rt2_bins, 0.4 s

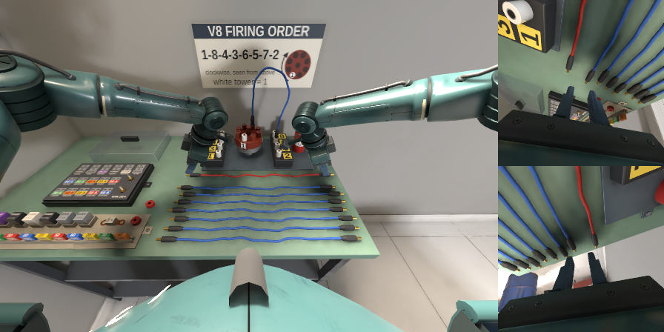R 504 -245 84, 5 -49 -87, 99 -7 10, 27. L 501 188 95, 4 48 -87, -99 -11 -11, 27. Base. Head 0 43. Camera 112 0 459, 73 0 -68, 0 -100 0

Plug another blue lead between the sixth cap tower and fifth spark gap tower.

0 117 116 112 97 147 146 193 118 146 106 160 147 112 193 128 128 128 128 128
